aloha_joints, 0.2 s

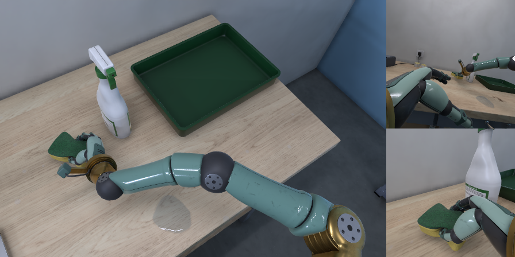R joints 106 16 32 52 70 53 -15, 630 -302 47, 77 -2 -64, -3 -100 0, 33, tips 12 21 103, 18 65 105, 3 68 105. L joints 141 44 9 110 58 -49 -79, 385 91 126, -25 -87 -42, -89 38 -26, 81, tips 13 10 103, 18 -89 104, 3 -89 105. Torso joints 633. Camera 328 -4 736, 4 -53 -85, -98 -18 6
[2.454, 0.774, 0.162, 1.918, 1.019, -0.860, -1.386, 1.00, 0.013, 0.010, 0.103, 0.018, -0.089, 0.104, 0.003, -0.089, 0.105, 1.843, 0.280, 0.560, 0.902, 1.216, 0.922, -0.258, 0.41, 0.012, 0.021, 0.103, 0.018, 0.065, 0.105, 0.003, 0.068, 0.105, 0.633]

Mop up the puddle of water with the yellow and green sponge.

[2.454, 0.774, 0.162, 1.918, 1.019, -0.860, -1.386, 1.00, 0.013, 0.010, 0.103, 0.018, -0.089, 0.104, 0.003, -0.089, 0.105, 1.843, 0.280, 0.559, 0.902, 1.215, 0.921, -0.256, 0.22, 0.013, 0.027, 0.102, 0.017, 0.059, 0.104, 0.003, 0.064, 0.105, 0.633]
